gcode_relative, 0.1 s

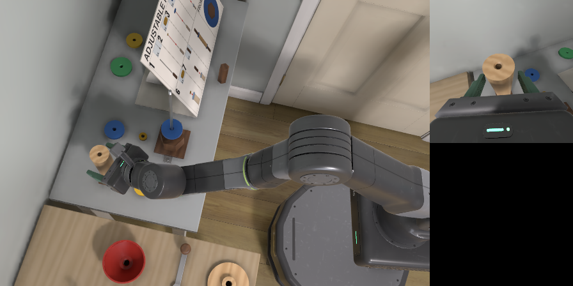R 859 -70 139, 73 -34 -59, -42 -91 0, 73. Camera 634 228 1132, -5 -35 -94, -99 -7 8

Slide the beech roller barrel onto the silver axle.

G91 G1 X0.0 Y0.0 Z0.0 A0.0 B0.0 C0.0 S32.9
